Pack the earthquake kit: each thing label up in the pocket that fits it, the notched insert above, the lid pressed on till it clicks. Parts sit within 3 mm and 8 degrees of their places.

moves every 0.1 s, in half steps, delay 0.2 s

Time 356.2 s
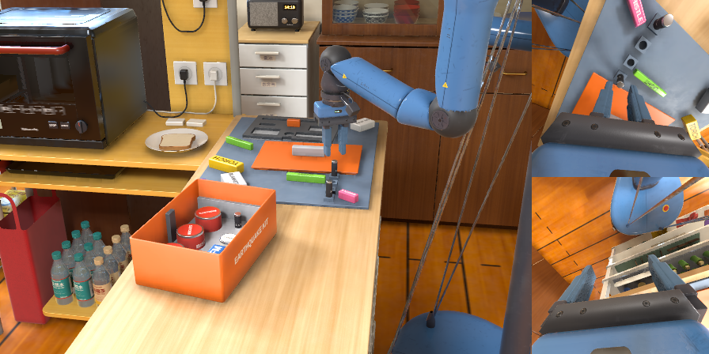C524 R625648674500600500457500409094e697586638 L538656626500600500402500480028e593612570

L500534500
L500524500
hold
hold
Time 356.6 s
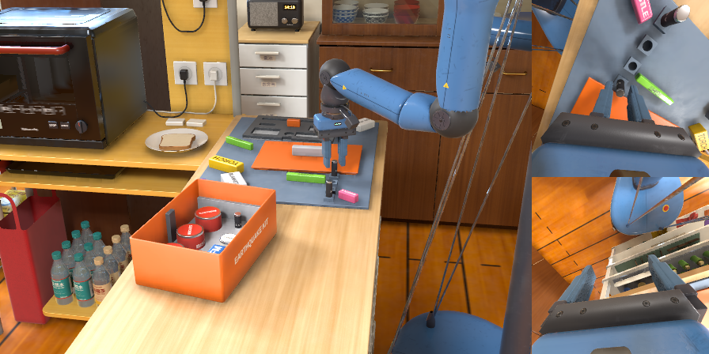C524 R625648674500600500457500409094e697586639 L538665627501600500402501480028e593612570

hold
hold
L500500500501500502478
hold
hold
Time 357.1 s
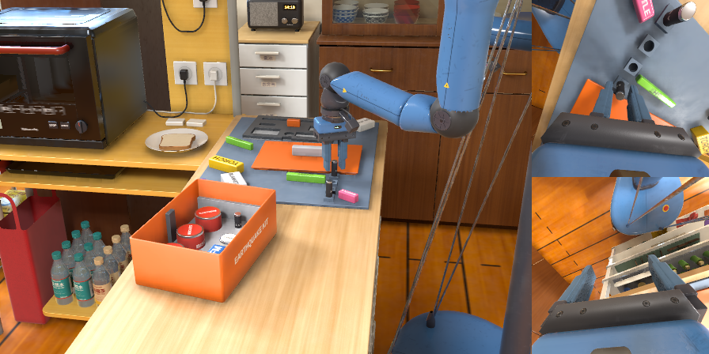C524 R625648674500600500457500409094e697586639 L538666627500600500402501480028e593612569

hold
hold
hold
hold
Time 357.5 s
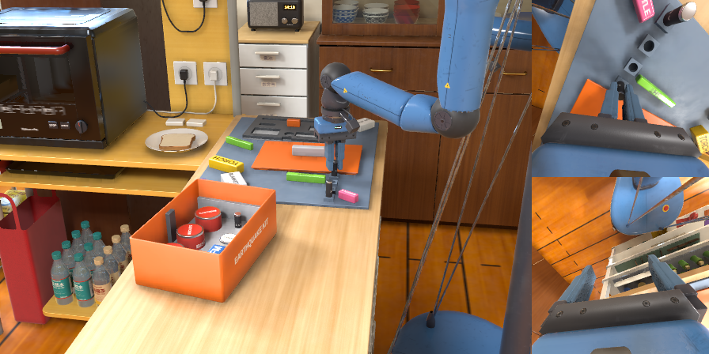C524 R625648674500600500457500409094e697586639 L538666627500600501402500480014e594612569

hold
L502482499501500502500
L501458497503500505500
L495430489506500506500
L486408478506500506500
L466400455505500508500
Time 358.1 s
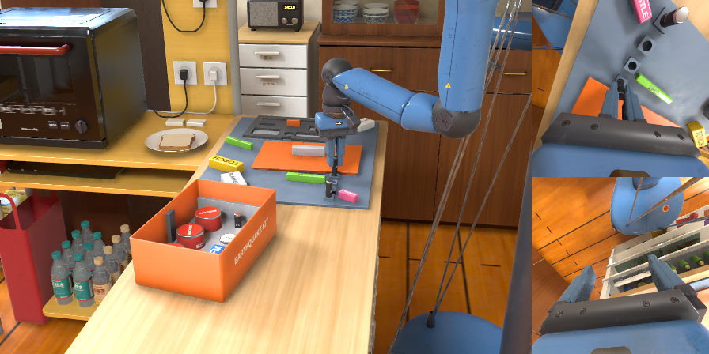C524 R625648674500600500457500409094e697586639 L538663626499600501402499480013e594612568

L448406431504498509500
L433432410502496511500
L421460399500496512500
L415482393497496509500
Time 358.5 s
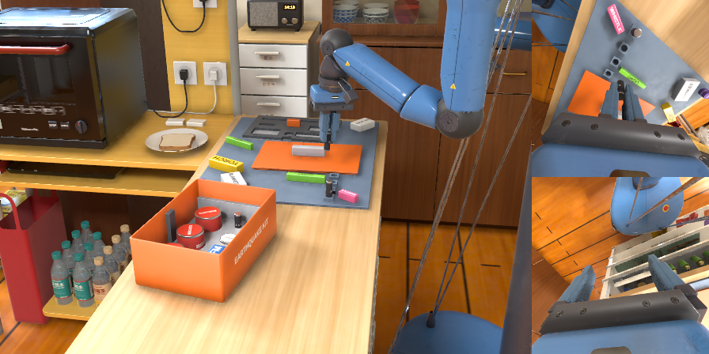C524 R625648674500600500457500409094e697586638 L531641617492599507402494479013e595612568

L413496394492496505500
L413500394491496501500
L412500393493496500500
L412502393493496497500
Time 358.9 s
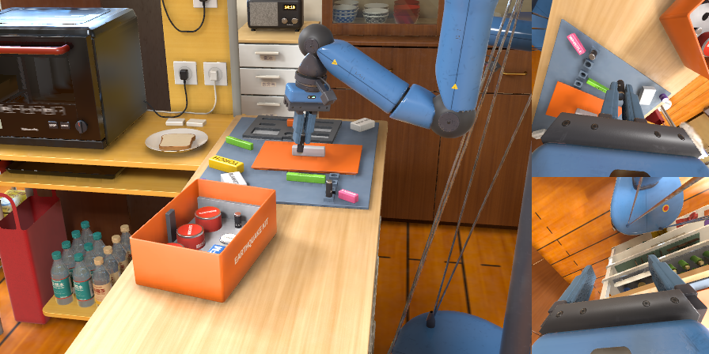C524 R625648674500600500457500409094e697586638 L513636595486599506404488477013e590612570

L412502393494496494500
L412504393495496492500
L415510398495496492500
L427532412497498492500
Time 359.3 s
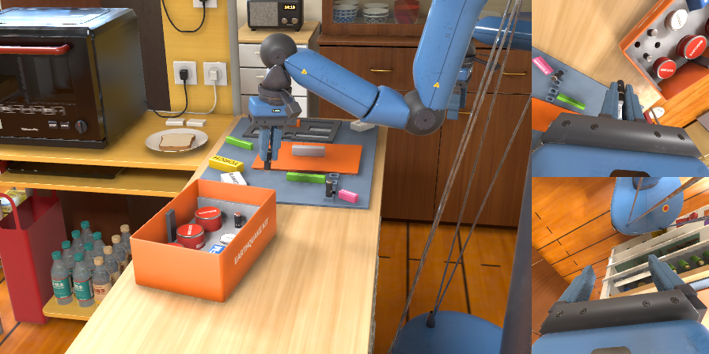C524 R625648674500600500457500409094e697586638 L494636572489599502404490474013e574610569

L442560432499498491500
L466582458498498494500
L484592482500500496500
L494576494
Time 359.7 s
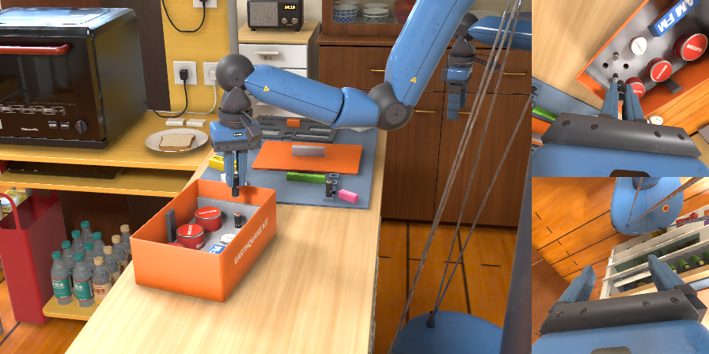C524 R625648674500600500457500409094e697586638 L478643553497600500404497472013e557604564

L499550498499500498500
L500526500
hold
hold
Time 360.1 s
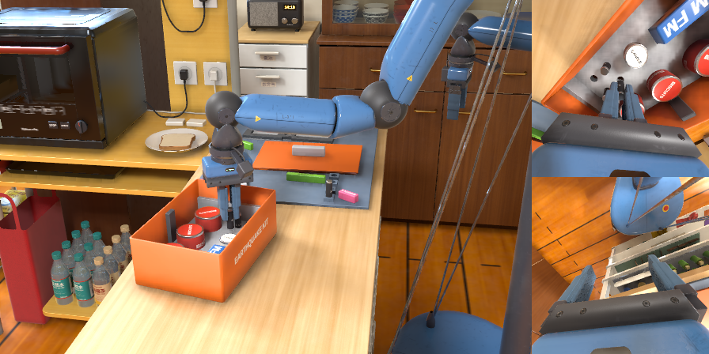C524 R625648674500600500457500409094e697586638 L476659550500600500404500472013e555603563

hold
hold
L500502500502500499500
L500504500
L500506500502500499500
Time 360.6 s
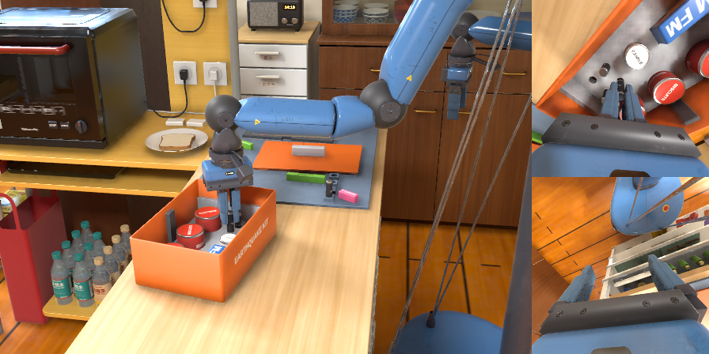C524 R625648674500600500457500409094e697586639 L476660550500600500404500472013e555603563

L500508500
L500510500
L500510500
L502510499
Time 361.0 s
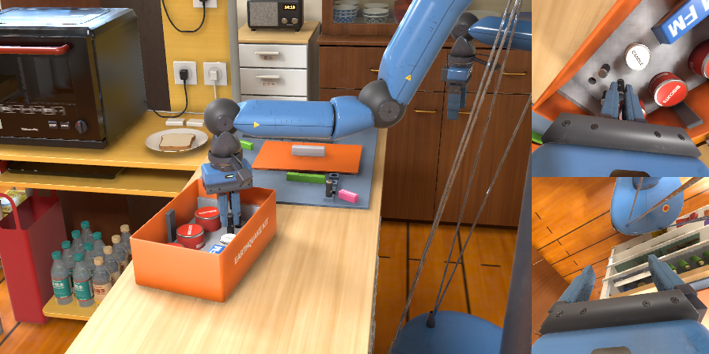C524 R625648674500600500457500409094e697586639 L476662550500600501404501472013e555603563

L502510499
L500512500
L500510500
L501510502
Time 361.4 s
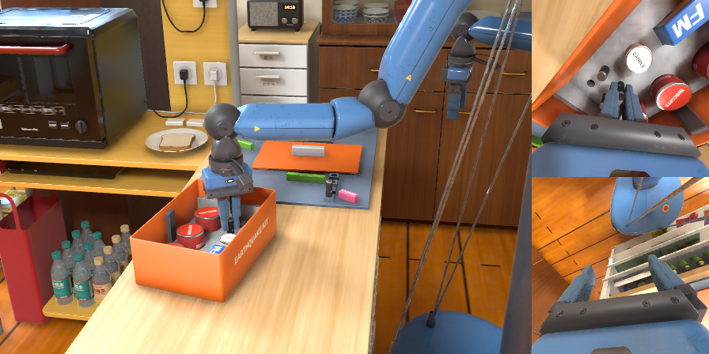C524 R625648674500600500457500409094e697586639 L476664550500600501404501472013e555603562

L501510502
L500508500
hold
hold
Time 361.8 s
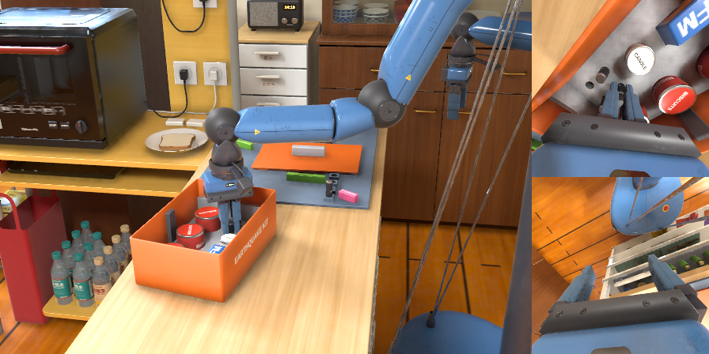C524 R625648674500600500457500409094e697586639 L476666550501600501404501472013e554603563

hold
L500504500500500500512
hold
hold
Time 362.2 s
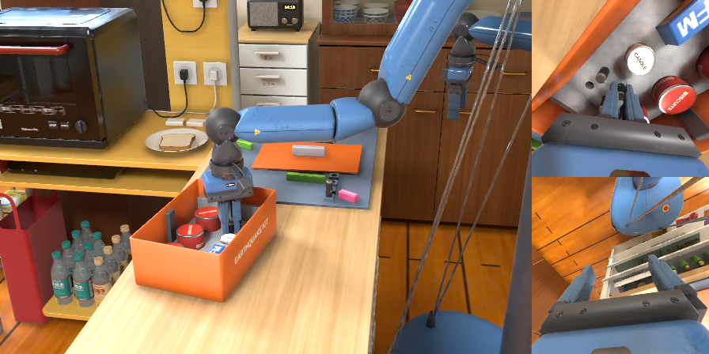C524 R625648674500600500457500409094e697586639 L476666550500600501404501472013e554603562

hold
hold
L500498500
hold
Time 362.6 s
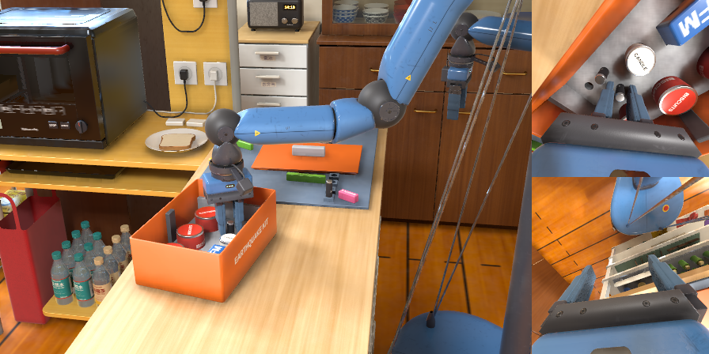C524 R625648674500600500457500409094e697586639 L476667550500600501404501472025e555603563

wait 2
L500480500500500500503
L500458500
L501428502
L506408506
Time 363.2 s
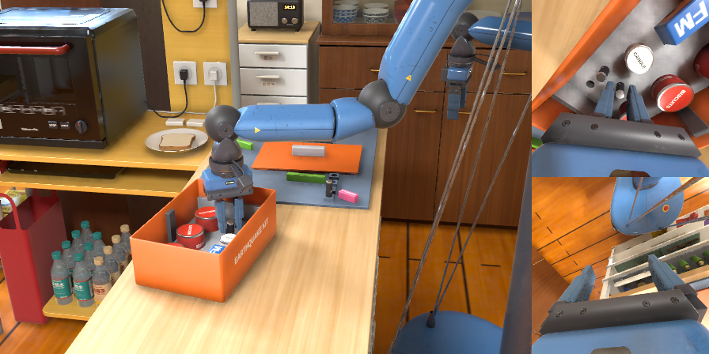C524 R625648674500600500457500409094e697586639 L476664550500600501404500472025e555603563

L525416520500502500500
L548438538499502503500
L573468562499504503500
L595490581501504502500
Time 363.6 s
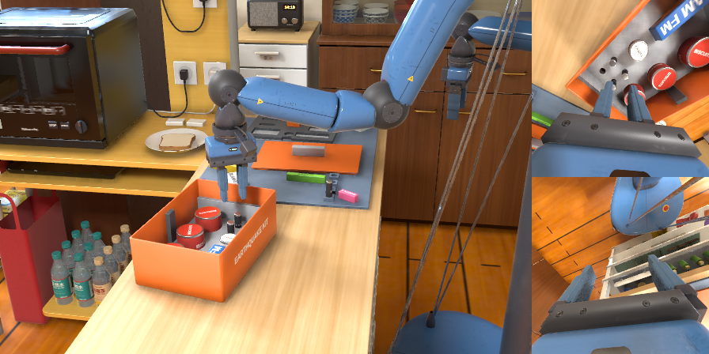C524 R625648674500600500457501409094e697586639 L478648552500600501404500473028e556604563

L608498590501504502500
L612500592501504502500
L612508592500504500500
L608518590501504497500
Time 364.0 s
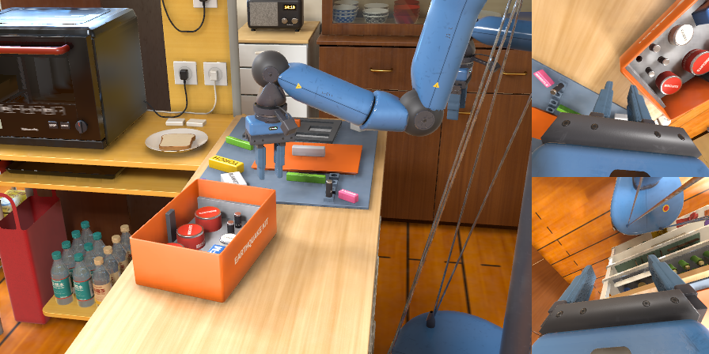C524 R625648674500600500457501409094e697586639 L497644568497600500403497475028e575610569

L603536586501506494500
L594552580
L571548559502502496500
L545534537502502496500
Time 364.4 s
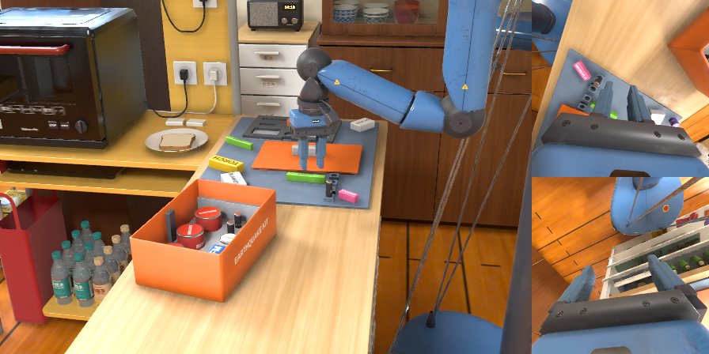C524 R625648674500600500457500409094e697586639 L523649590498600500402498479028e596612568

L522518519501502497500
hold
L501502502
hold
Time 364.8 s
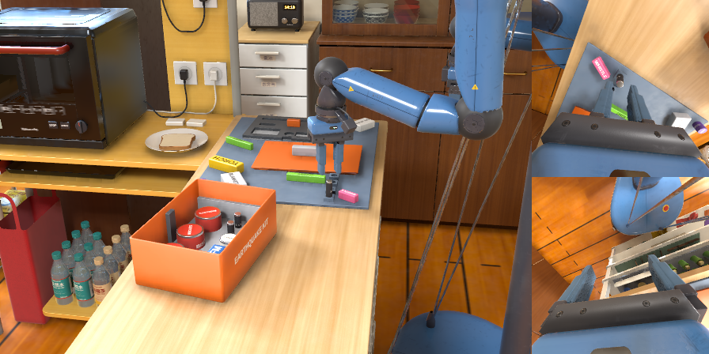C524 R625648674500600500457500409094e697586639 L532655597499600500402499480028e604611564

hold
hold
L500512500
L500526500
L500538500
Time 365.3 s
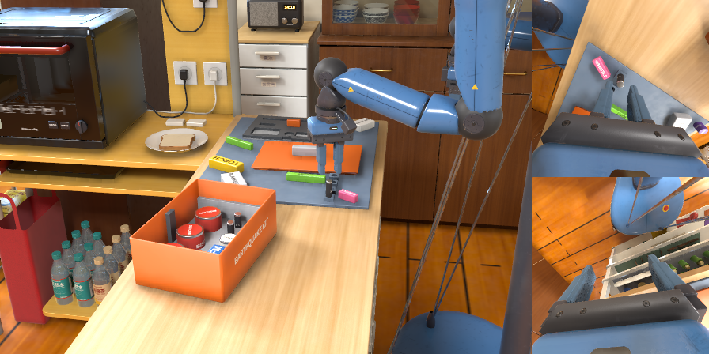C524 R625648674500600500457500409094e697586638 L532655597500600500402500480028e604611564

L500542500501500497500
L500534500
L500522500
L500510500
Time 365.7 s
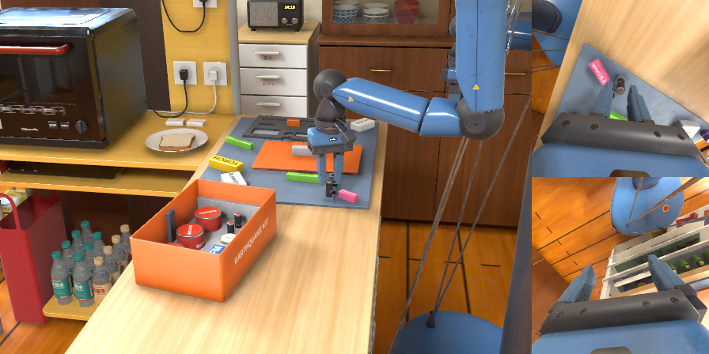C524 R625648674500600500457500409094e697586638 L532663597501600500402501480028e604611564

hold
L500500500
hold
L500500500500500500479
hold
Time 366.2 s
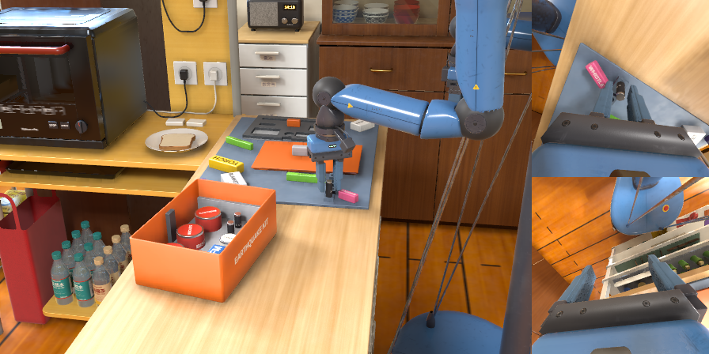C524 R625648674500600500457500409094e697586639 L532666597501600500402501480028e604611564

hold
hold
hold
hold
hold
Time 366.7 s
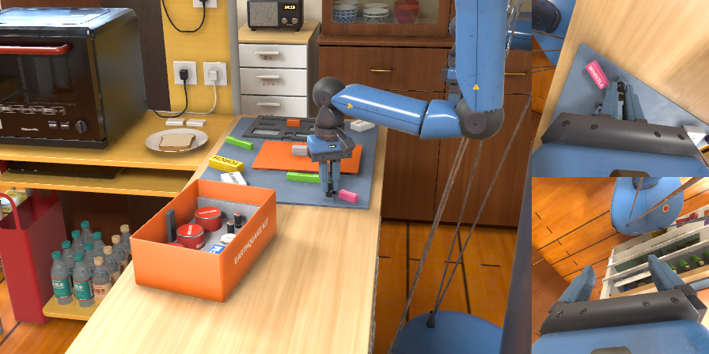C524 R625648674500600500457500409094e697586639 L532666597501600500402501480014e604611564

hold
L502478499500500504500
L501452497503500508500
L496422486503502508500
L486400471503506508500
L468396440500512512500
